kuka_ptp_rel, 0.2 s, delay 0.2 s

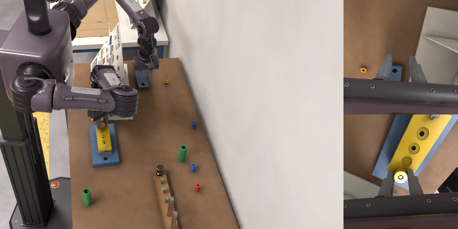R joints 85 -6 -113 110 -71 -12 67, 241 62 82, 0 0 -100, -66 -75 0, 25. L joints 113 69 -128 117 -71 -1 62, 394 318 152, 0 0 -100, -96 -28 0, 32. Torso joints 853. Base. Camera 526 -1164 1401, 1 71 -70, 99 8 8

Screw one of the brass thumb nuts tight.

R: PTP_REL {A1 0.24, A2 0.10, A3 0.08, A4 0.00, A5 0.15, A6 0.52, A7 24.58}
R: GRIP(0.4)
L: PTP_REL {A1 0.16, A2 0.04, A3 0.05, A4 0.05, A5 -0.17, A6 0.11, A7 0.02}
SET_torso({t1 -1.1})
